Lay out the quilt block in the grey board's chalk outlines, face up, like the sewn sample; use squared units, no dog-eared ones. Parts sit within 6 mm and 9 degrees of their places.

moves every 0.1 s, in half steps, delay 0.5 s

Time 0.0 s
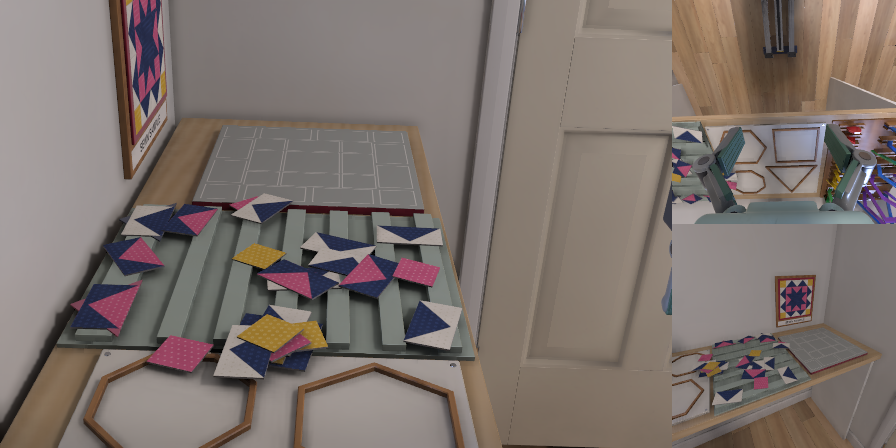C526 R567575356500600500499500400096e591527357

hold
B503500497
B510500488
B521500475
B532501461
B543502449
B552503439
B559506431
B564510425
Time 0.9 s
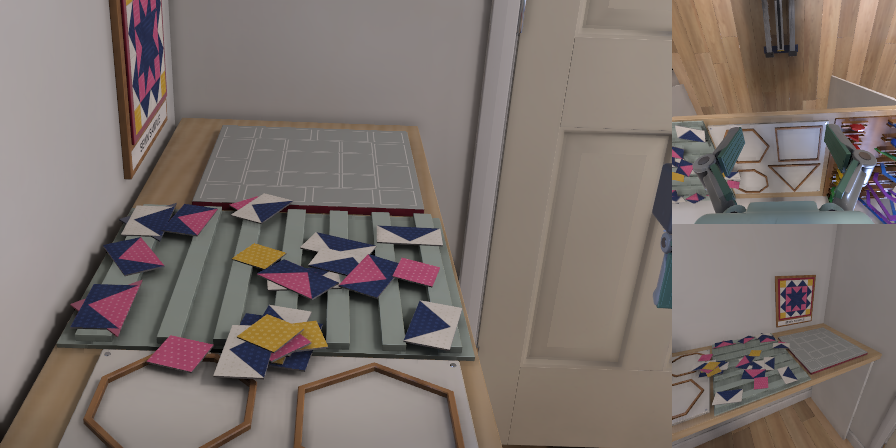C526 R563575361500600500496500400096e587527361

B567514420
B569518418
B567521419
B564524422
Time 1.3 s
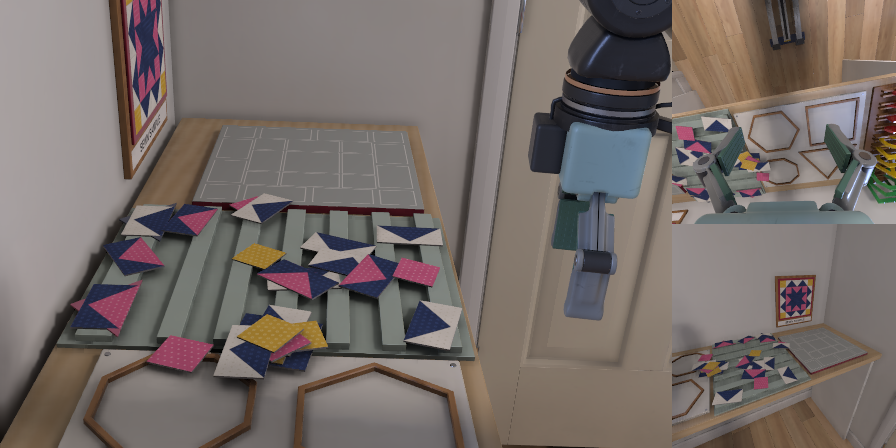C526 R545575388500600500480500402096e569527385

B557527426
B550527433
B542525442
B533522453
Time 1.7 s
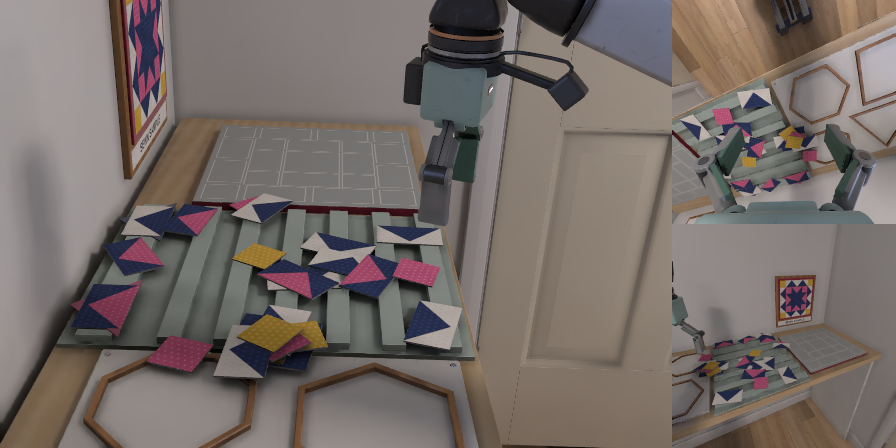C526 R529575420500600500460500408096e553527408

B524517464
B515511477
hold
hold
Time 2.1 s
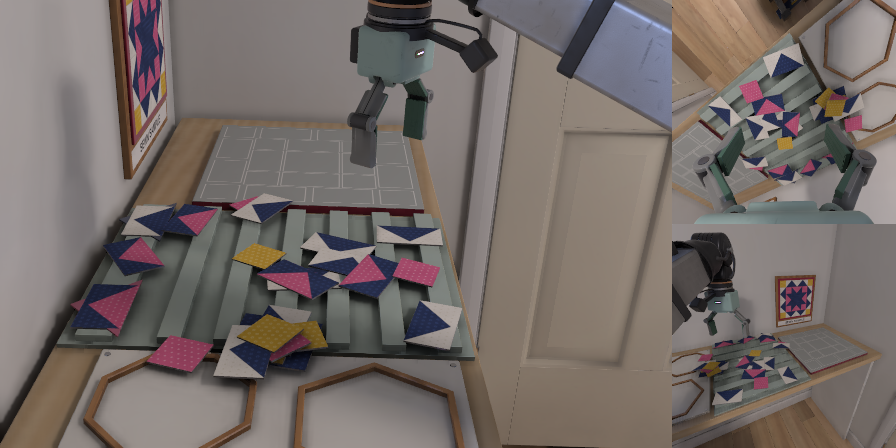C526 R518575450500600500443500418096e540527436

hold
hold
hold
hold
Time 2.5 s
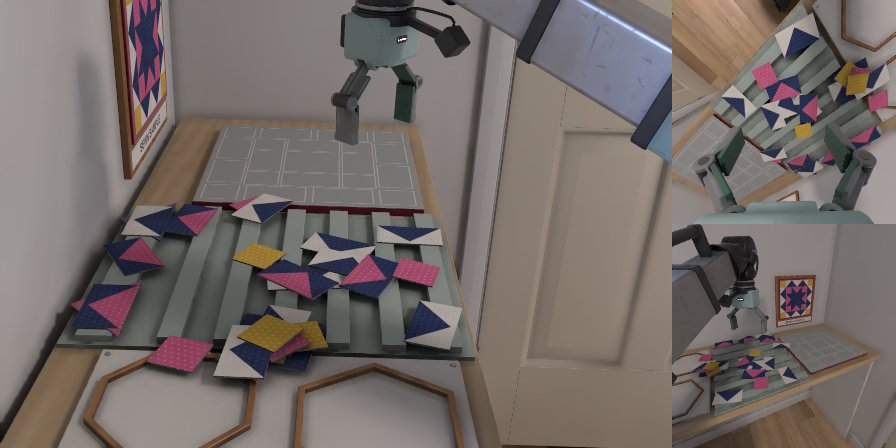C526 R516575463500600500435500424096e535527449

R507514499498498499500
R515530502499496497500
R530556503495488493500
R542576503493480489462
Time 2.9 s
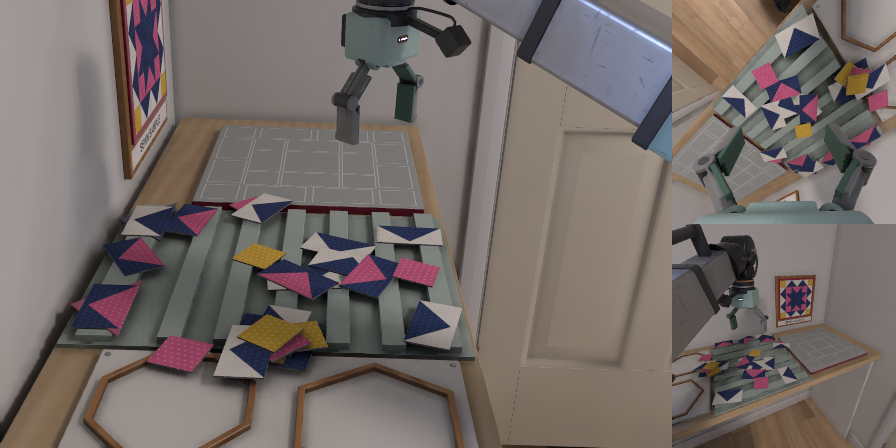C526 R516575463500600500435500424096e535527449

R551594504488472484500
R555604504488466481500
R555608504488462477500
R553608505489460475500
R544600504491464476500
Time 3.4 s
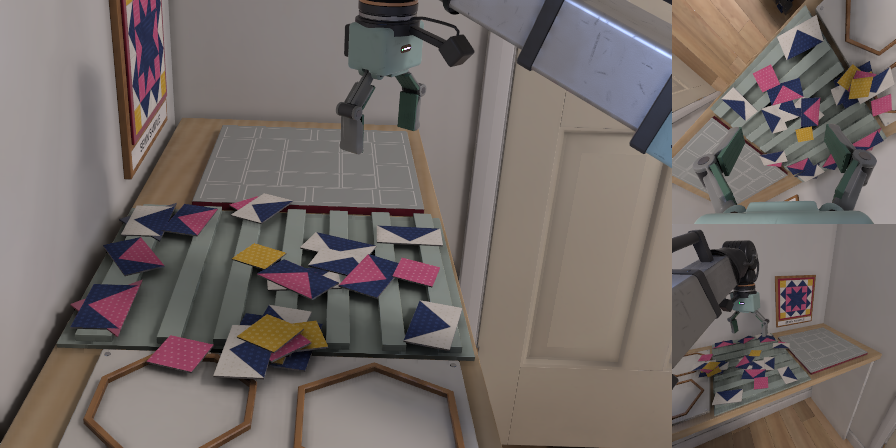C526 R518579463501600499437500422096e536530449

R535588504493470480500
R521566503496480486500
R513544501
R504524500499496497500
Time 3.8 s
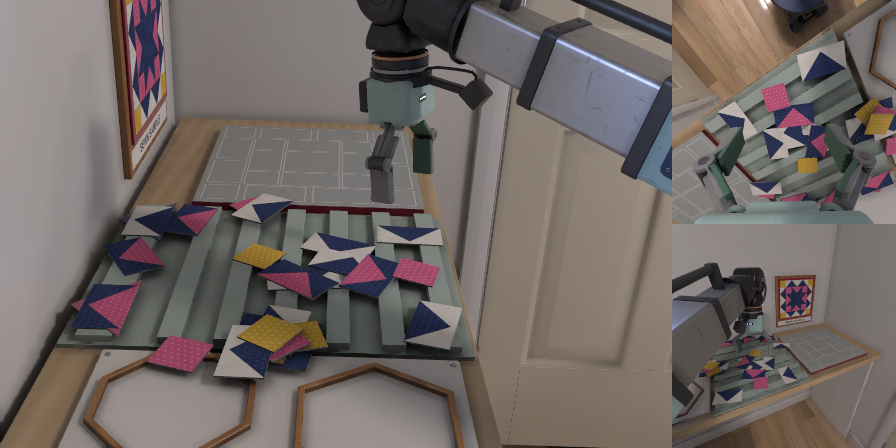C526 R527595464512599494451500413096e539544452

hold
R500504500
hold
hold
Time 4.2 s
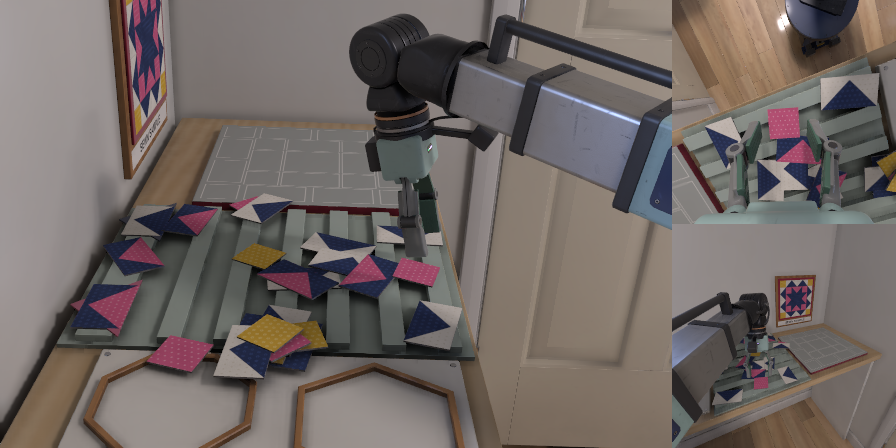C526 R533610464524597493468501405058e538558453

hold
hold
R500510500
R500522500499498502500
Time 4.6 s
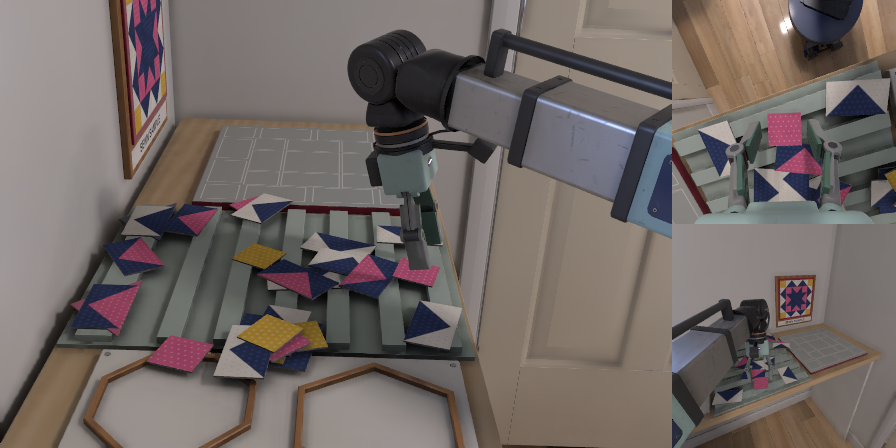C526 R533613465526596493470501405058e538560453

R500530500
R502530501501498503500
R500522500501500503500
R500514500
R500508500
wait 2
